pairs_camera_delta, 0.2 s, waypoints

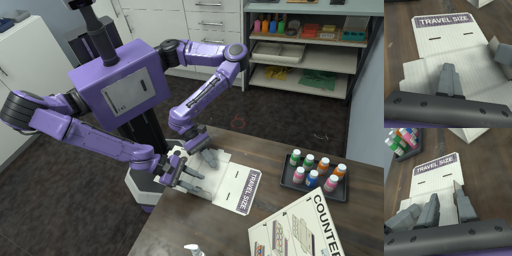R 20 185 805, 86 45 22, -35 85 -39, 35. L 76 134 888, 59 81 1, -76 56 -32, 0. Base. Camera 777, -17 -65 -74

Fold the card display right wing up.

R: position x=+8 y=+1 z=+15 rotation rx=+0.4 ry=-1.9 rz=-3.8 grip=-5 | L: position x=+4 y=+7 z=+9 rotation rx=+1.4 ry=-0.8 rz=+0.2 grip=+1 | base forward=+0 left=+0 turn_left=+0.0
